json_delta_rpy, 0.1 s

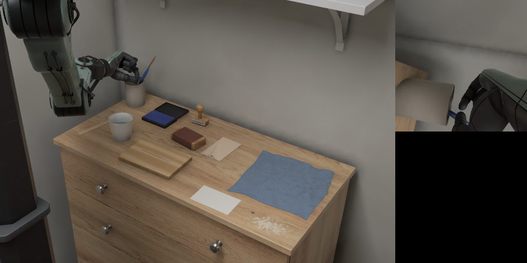R 745 352 118, 68 -58 -45, 70 69 19, 0, tips 22 41 128, 25 66 131, 8 54 76, -14 52 67. Camera -540 -822 936, 70 49 -52, 58 -81 1

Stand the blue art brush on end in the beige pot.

{"arm": {"grip": 0.06, "thumb": {"thumb_x": 0.0, "thumb_y": -3.2, "thumb_z": 0.0}, "index": {"index_x": 0.0, "index_y": 4.3, "index_z": -1.0}, "middle": {"middle_x": 0.0, "middle_y": 0.0, "middle_z": 4.0}, "ring": {"ring_x": 0.0, "ring_y": -2.0, "ring_z": 5.0}}}
